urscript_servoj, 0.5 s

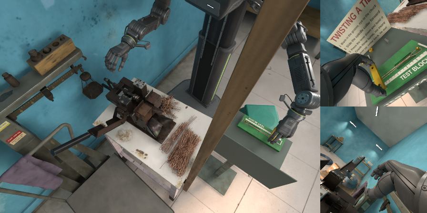R joints 2 12 -21 118 -5 -38 17, 536 -82 285, 64 18 -74, 72 20 67, 35, tips 12 15 105, 18 63 106, 3 63 105, -10 64 102, -23 65 92. L joints -43 21 51 94 72 -50 -48, 176 564 89, 0 2 -100, -99 -15 -1, 71, tips 13 1 105, 20 -82 105, 6 -83 106, -8 -36 47, -18 -35 43. Torso joints 859. Base. Camera 771 460 925, -33 -38 -87, -73 69 -2
servoj([0.0328, 0.2105, -0.3680, 2.0659, -0.0956, -0.6629, 0.3005]) # right
rq_move(143) # right
set_thumb([0.012, 0.015, 0.105]) # right
set_index([0.018, 0.063, 0.106]) # right
set_middle([0.003, 0.063, 0.105]) # right
set_ring([-0.010, 0.064, 0.102]) # right
set_little([-0.023, 0.065, 0.092]) # right
servoj([-0.7574, 0.3697, 0.8828, 1.6388, 1.2518, -0.8745, -0.8444]) # left
rq_move(29) # left
set_thumb([0.013, 0.001, 0.105]) # left
set_index([0.020, -0.082, 0.105]) # left
set_middle([0.006, -0.083, 0.106]) # left
set_ring([-0.008, -0.036, 0.047]) # left
set_little([-0.018, -0.035, 0.043]) # left
set_torso([0.859])
set_base([0.000, 0.000, 0.0000])

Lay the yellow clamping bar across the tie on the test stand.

rq_move(142) # right
set_thumb([0.012, 0.015, 0.104]) # right
set_index([0.018, 0.064, 0.105]) # right
set_ring([-0.010, 0.063, 0.102]) # right
servoj([-0.7332, 0.3680, 0.8629, 1.5904, 1.2591, -0.8536, -0.8849]) # left
rq_move(75) # left
set_thumb([0.014, -0.013, 0.106]) # left
set_index([0.019, -0.072, 0.107]) # left
set_middle([0.006, -0.079, 0.106]) # left
set_ring([-0.008, -0.035, 0.047]) # left
set_base([0.000, 0.000, -0.0001])
